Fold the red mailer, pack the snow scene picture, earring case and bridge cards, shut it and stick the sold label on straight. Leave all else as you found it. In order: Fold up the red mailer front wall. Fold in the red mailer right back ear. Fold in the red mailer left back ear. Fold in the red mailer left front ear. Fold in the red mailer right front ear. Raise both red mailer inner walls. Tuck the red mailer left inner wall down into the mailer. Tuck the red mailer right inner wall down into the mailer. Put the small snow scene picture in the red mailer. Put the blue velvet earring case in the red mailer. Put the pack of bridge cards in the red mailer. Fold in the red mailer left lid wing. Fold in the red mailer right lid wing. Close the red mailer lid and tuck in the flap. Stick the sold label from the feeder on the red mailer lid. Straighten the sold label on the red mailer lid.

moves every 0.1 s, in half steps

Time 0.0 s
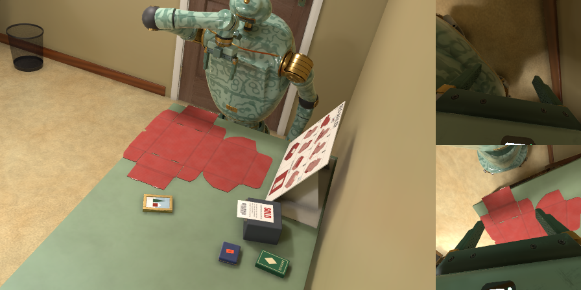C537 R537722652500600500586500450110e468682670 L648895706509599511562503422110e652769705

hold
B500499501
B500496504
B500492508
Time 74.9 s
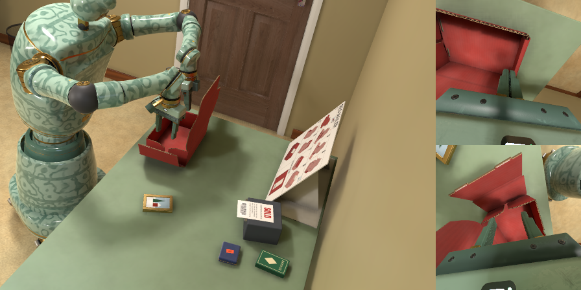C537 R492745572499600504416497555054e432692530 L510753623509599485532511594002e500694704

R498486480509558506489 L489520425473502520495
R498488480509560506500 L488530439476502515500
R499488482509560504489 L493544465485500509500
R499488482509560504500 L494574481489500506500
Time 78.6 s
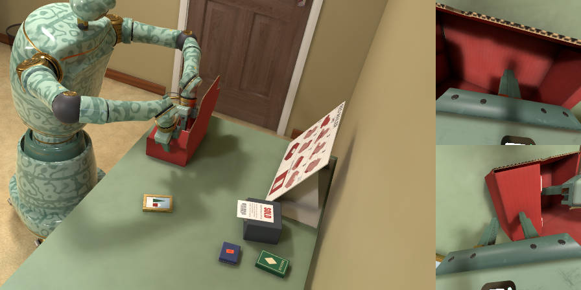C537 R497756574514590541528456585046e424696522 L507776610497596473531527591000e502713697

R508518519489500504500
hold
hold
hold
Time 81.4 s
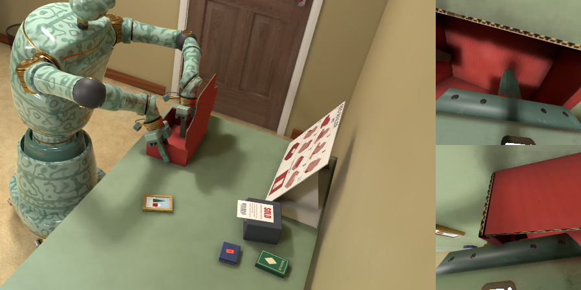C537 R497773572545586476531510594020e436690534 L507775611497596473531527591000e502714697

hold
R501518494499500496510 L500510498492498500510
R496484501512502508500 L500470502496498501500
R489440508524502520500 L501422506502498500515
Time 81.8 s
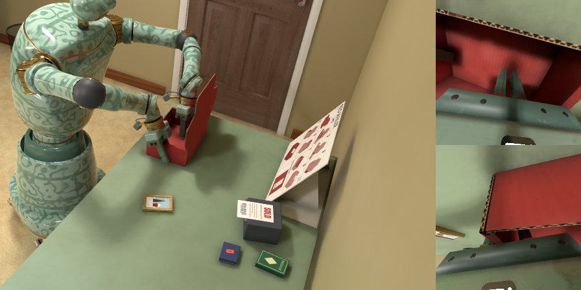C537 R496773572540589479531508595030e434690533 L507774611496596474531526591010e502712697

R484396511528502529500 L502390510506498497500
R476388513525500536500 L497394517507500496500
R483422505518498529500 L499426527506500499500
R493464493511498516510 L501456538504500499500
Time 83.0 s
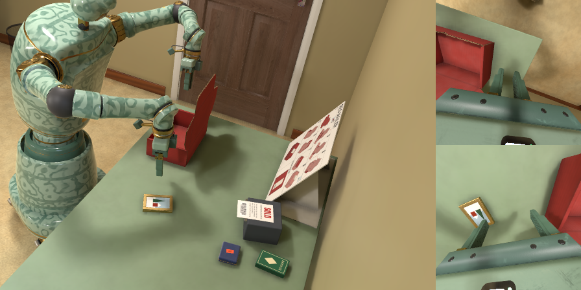C537 R492755538505600501507499600090e419692520 L508746654499598478531521593021e491698736

R498520386498480509500
R499516402497482507503
R499508433497488505500
R501504463498492502500e509504504
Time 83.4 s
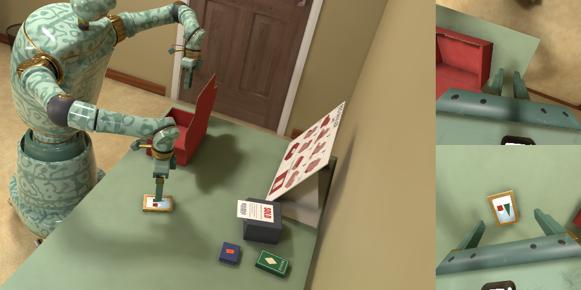C537 R492758518500600501494499600106e420698519 L508746654499598479531520593021e491698736

R501502484
hold
hold
hold
hold
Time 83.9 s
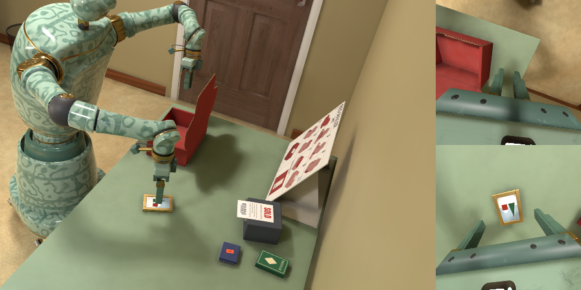C537 R493759515500600500492500600106e421697520 L508746654498598479531520593021e491698736

L498500502
hold
L496498503
R498500500
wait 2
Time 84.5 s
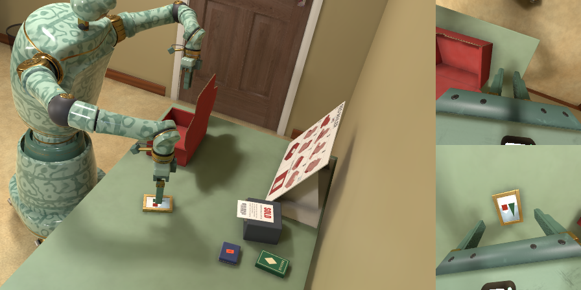C537 R492759515500600500492500600106e420697520 L508746655498598479531520593021e490697736

R499530504500500500494
R499558506500500500490
R499566506 L500500500
R500556502
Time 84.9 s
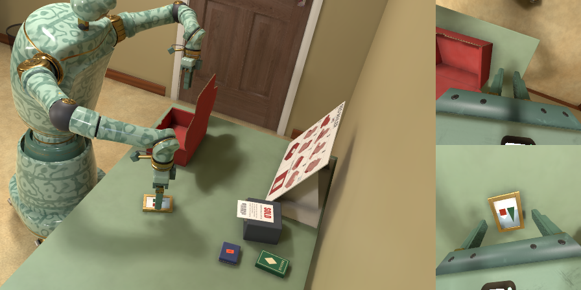C537 R493768516499600500493500600096e421702519 L508746655498598479531520593021e490698736

R498540502
R498528500
R498516500
R500510500
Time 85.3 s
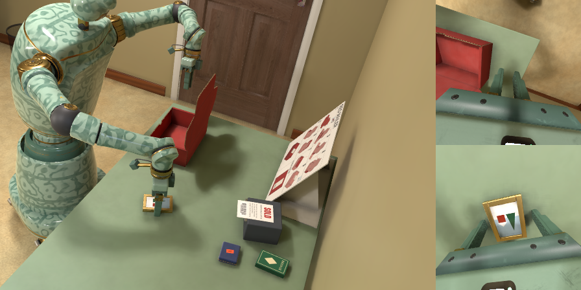C537 R493775516500600500492500600096e422706519 L508746655498598479531520593021e490698736

R500504500
R500504500498500500500
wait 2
R500502500
R500498500498500500463
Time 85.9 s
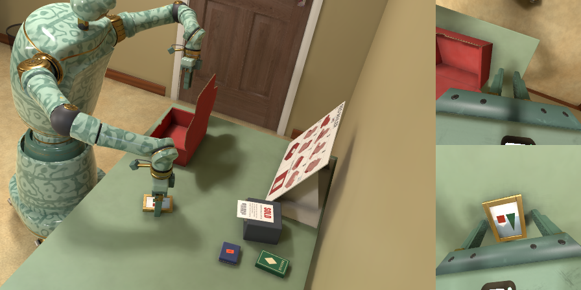C537 R493775516500600500492500600096e422706519 L508746655498598479531520593021e491698736

hold
hold
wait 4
R498498500
hold
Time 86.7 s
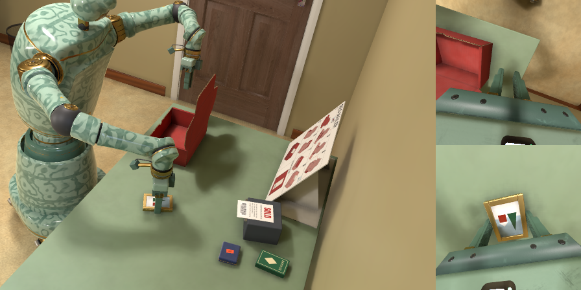C537 R493775516500600500492500600070e422705519 L508746655498598479531520593021e490698736

hold
R497456505500502500500
R496418511e490454500
R491416526500502500500e488450500
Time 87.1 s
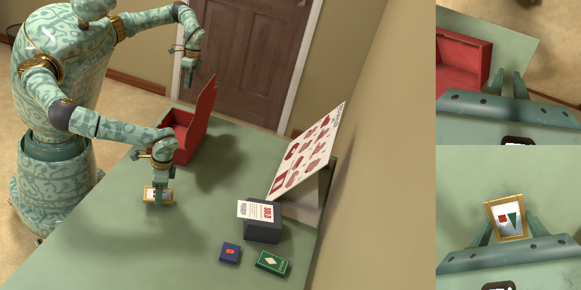C537 R492765518500600499493501600070e421701519 L508746655498598479531520593021e491698736

R484442544500504500500e485460499
R478458574502508500500
R471460601502512500500
R466460617502514500500
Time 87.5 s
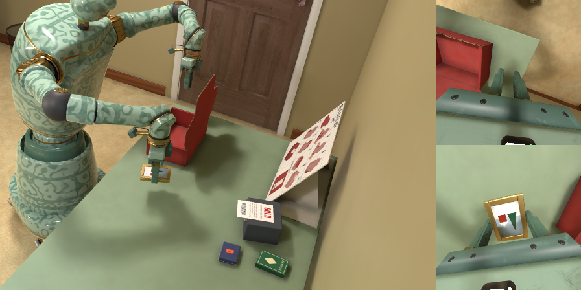C537 R487756535501600499500501600070e417693519 L508746655498598479531520593021e491698736

R466462617502514502500
R466462617502512502500
R468464616502512500500
R481470612502512500500
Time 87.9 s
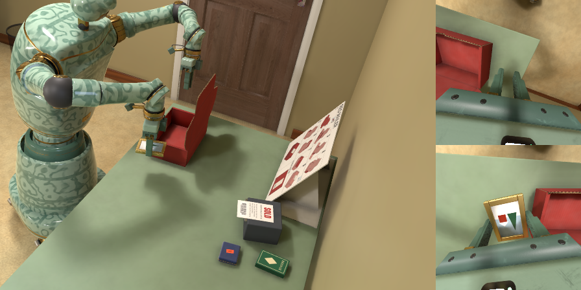C537 R480749559501600500509500600070e417684522 L508746655498598479531520593021e491698736

R502478606500512502500e540458547
R531490606502512502500e561468563
R554496608502512500500
R562500608500512498500
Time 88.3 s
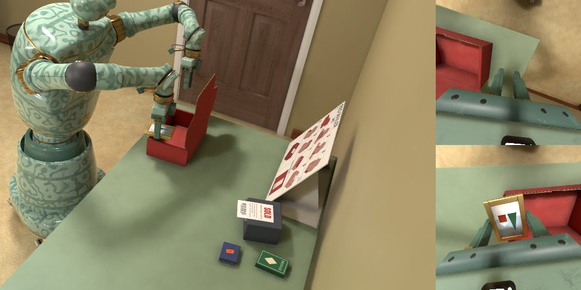C537 R486747578499600500517500599070e430677535 L508746655498598479531520593021e490697736

R564502610500512498500
R566502609502514498500
R564502608502514498500
R558506599501512496500
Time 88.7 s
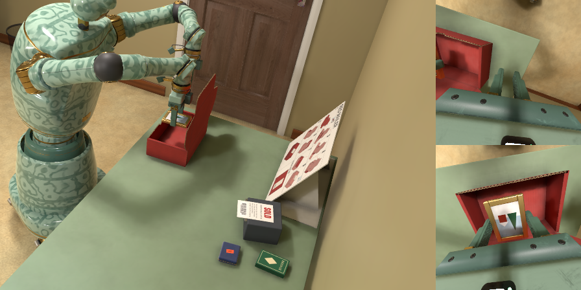C537 R501748603499600500528501596070e445679556 L508746655498598479531520593021e490697736

R551510586501510496500e544534579
R534518559502506498500e533536555
R519532533e520532529
R509566515
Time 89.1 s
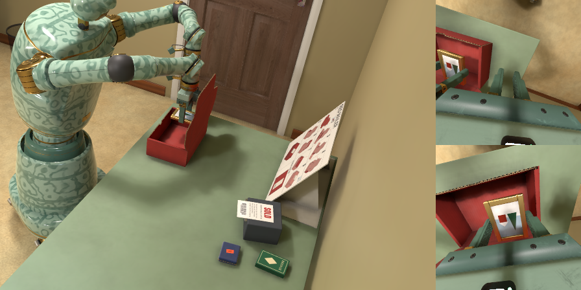C537 R508754614500600500531500595070e452685568 L508746655498598479531520593021e490697736

R503594506
R500590502
R498568500
R498544500
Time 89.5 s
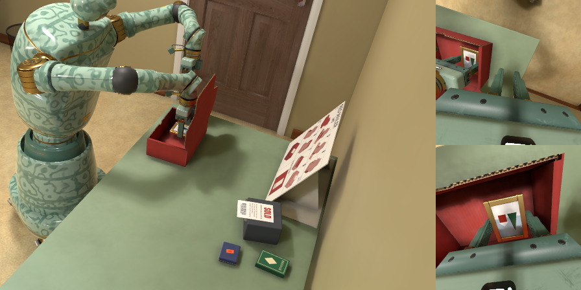C537 R508771614500600500531500595070e455695569 L508746655498598479531520593021e490697736

R498528500
R498518500
R500510498500500500512
hold
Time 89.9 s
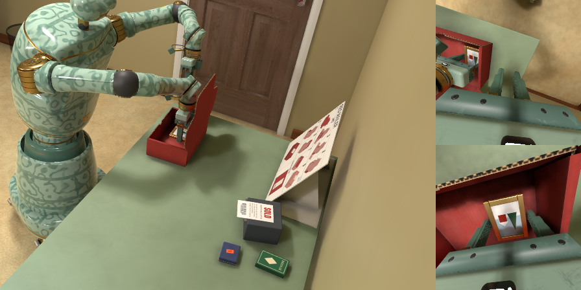C537 R508775614500600500531500595082e456698569 L508746655498598479531520593021e490697736

hold
hold
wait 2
R498444500
R498394500
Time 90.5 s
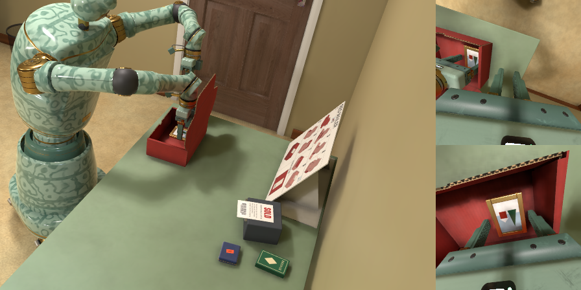C537 R508767614500600501531499595082e455696568 L508746655498598479531520593021e490698736

R497386496
R496410491
R493440477498496500500
R488466460498490500500e482474469
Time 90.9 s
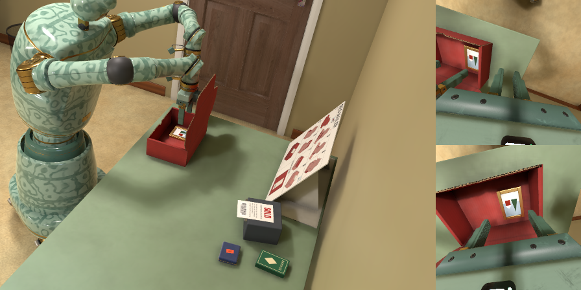C537 R507752612500600500530500595082e452686566 L508746655498598479531520593021e490698736

R477488425500482500500e475486436
R469500392500476502503
R463506373500474502500
R463508373498472502500
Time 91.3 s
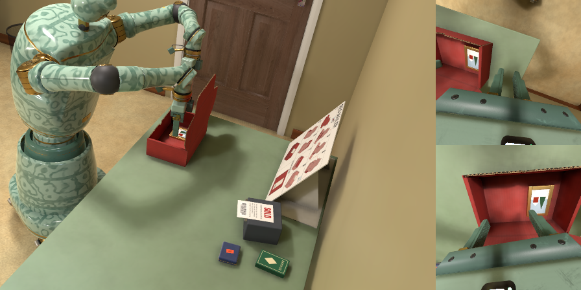C537 R501751588501600500512500599085e444685548 L508746655498598479531520593021e491698736

R461508375498472502500
R461508373498472502500
R462510371500472502500
R463510373498472502500
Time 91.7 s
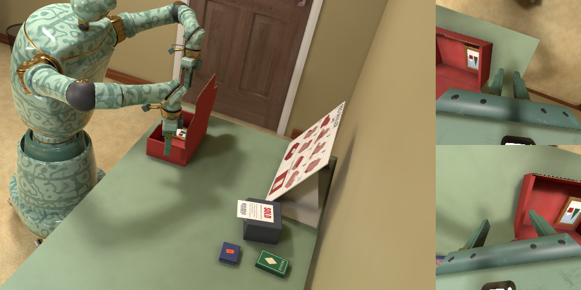C537 R494753565500600500494500600085e431690530 L508746655498598479531520593021e491698736

R461508373498472500500
R461508373498472500503
R460510371498472502500e436524455
R463508373498472502500e442522464
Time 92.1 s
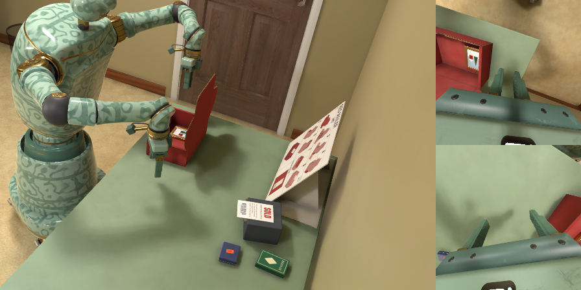C537 R486755535500600500471500596088e417696518 L508746655498598479531520593021e491698736

R463508375498472500500e447522470
R463508375498472500500
R463508373500472502500
R461508373498472502503
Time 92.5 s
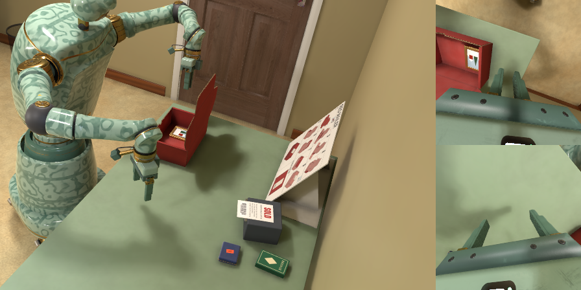C537 R478757508500600501452499587088e407701512 L508746655498598479531520593021e491698736

R461508373498474500500
R465506383498476500500
R477504425498484500500
hold
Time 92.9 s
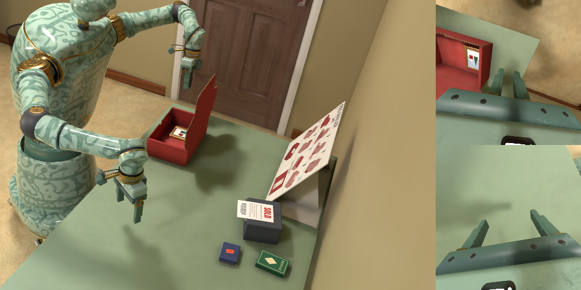C537 R473758489500600500439500580091e403705511 L508746655498598479531520593021e491698736

R500498498
hold
R500498500500500500500
hold
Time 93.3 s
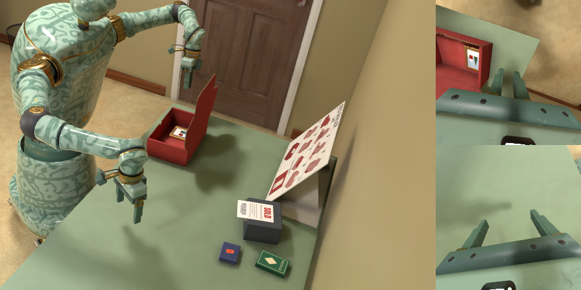C537 R473758489500600500439500580091e403705511 L508746655498598479531520593021e491698736

hold
hold
B500499501
B503491508
B507477520
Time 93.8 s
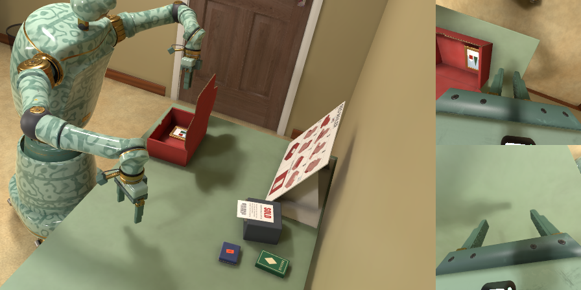C537 R474758489500600499439501579091e405705510 L507746655499598479530520593021e490698736

B511466529
B511465529
B508473522
R499496504 B504487512
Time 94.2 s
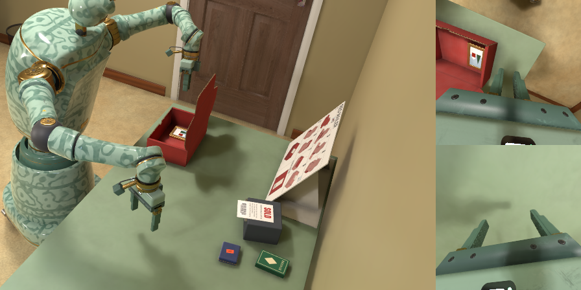C537 R486759482500600500433500574091e415705499 L506746651500598480523520595021e482698731

B501491508
B500485512
B500474520
B500465528
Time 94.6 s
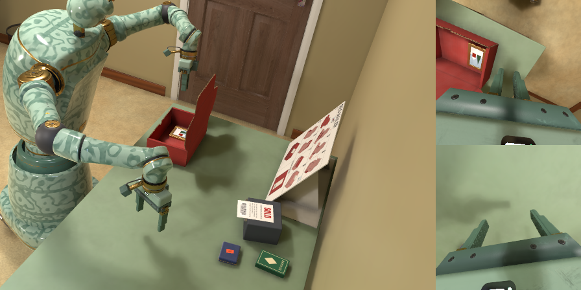C537 R490758481500600499430500571091e419705494 L504746650501598479519520596021e477698729

B501457535
B502450541
B502443546
B502439549
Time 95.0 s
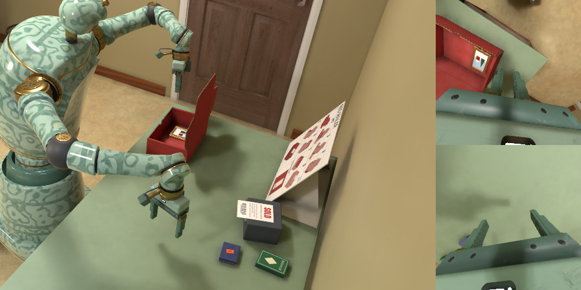C537 R503758476500600499422500563091e431705481 L497746646503598479508520598021e461698721

B502436552
B502434553
B502433553
B503436551
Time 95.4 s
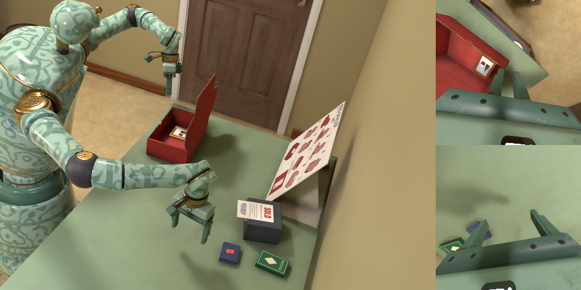C537 R520758471500600500414500550091e448705465 L489746638507598480493520598021e442698707

B503439549
B502445545
B501451540
B501458534
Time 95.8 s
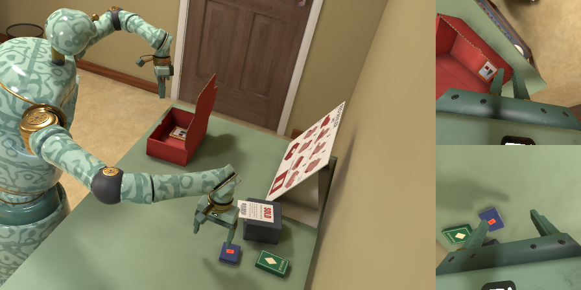C537 R536758470500600500408500538091e465705454 L483746631509598481480520596021e427698693

B500467526
B500477518
B500487511
B499492506
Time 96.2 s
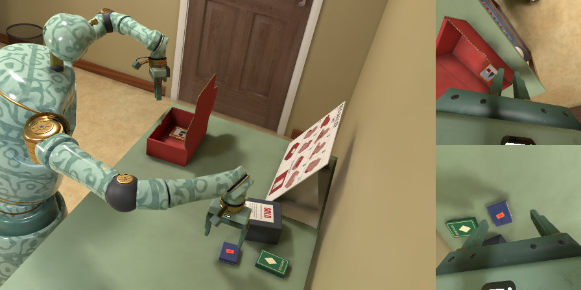C537 R543758470500600500405500533091e473705450 L480746627510598482474520594021e421698686

B496487510
B493476520
B491468528
B491468528
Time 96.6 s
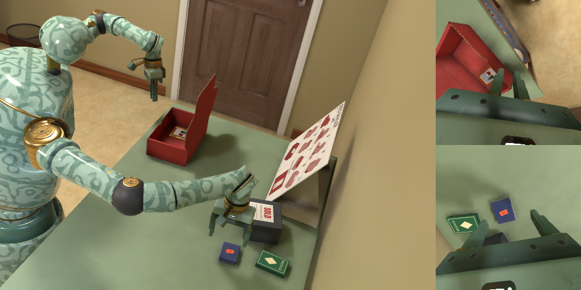C537 R547758470500600500404500528091e478705446 L475746624511598482469520593021e413698679

B493476521
B496488511
hold
hold
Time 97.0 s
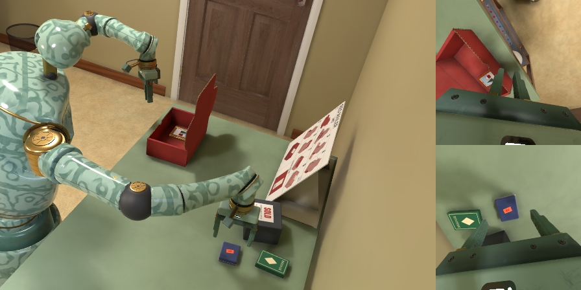C537 R549758471500600500403500524091e482705444 L472746622512598483466520592021e407698674

hold
hold
R500532500500500500494
R499562502500500500490
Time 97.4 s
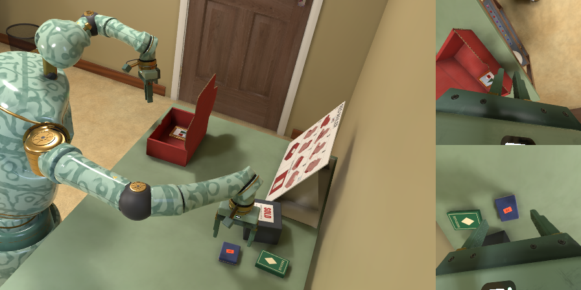C537 R549760470500600500403500524086e482706444 L472746622512598483466520592021e408698674

R498572499
R498556499
R498538499
R499526502
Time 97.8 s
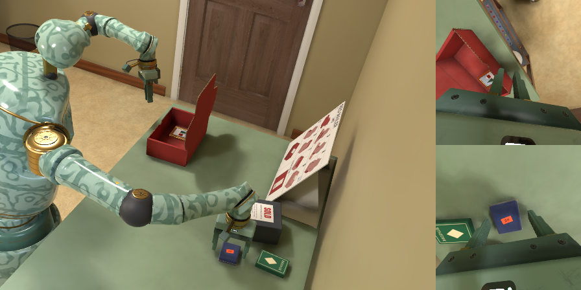C537 R549773471500600500403500524081e482711444 L472746622512598483466520592021e408698674

R499518502
R500512500500500500497
R498504499
hold
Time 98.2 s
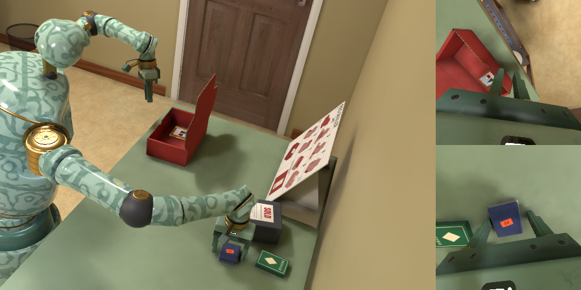C537 R549775471500600500403500524078e482713445 L472746622512598483466520592021e407698674

hold
R498504499500500500500
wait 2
R498500499
R498498499500500500465
hold
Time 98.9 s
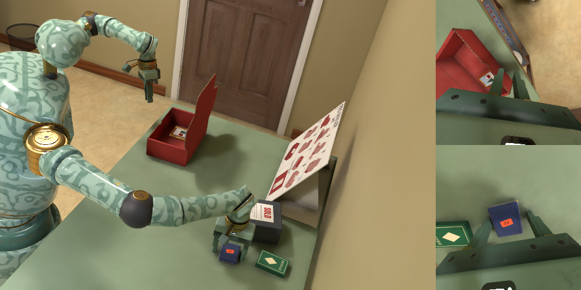C537 R549775471500600500403500524060e482713444 L472746622512598483466520592021e408698674

hold
hold
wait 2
R500444500
R500392500
